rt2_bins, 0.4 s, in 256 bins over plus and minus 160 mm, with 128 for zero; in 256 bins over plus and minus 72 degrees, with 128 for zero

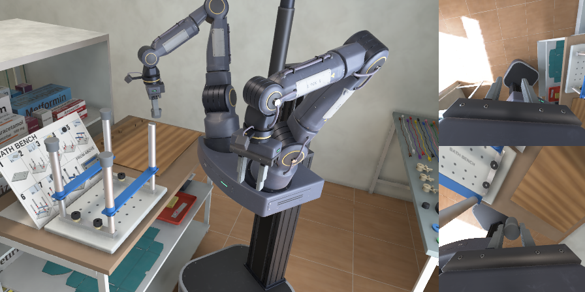R 262 -357 1043, -12 2 -99, -24 -97 1, 33. L 295 338 1139, 0 0 -100, 43 -90 0, 42. Base. Camera 765 898 1618, -48 -74 -47, -86 51 8

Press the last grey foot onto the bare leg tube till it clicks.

0 160 186 165 128 128 142 189 128 128 128 128 128 128 158 128 128 128
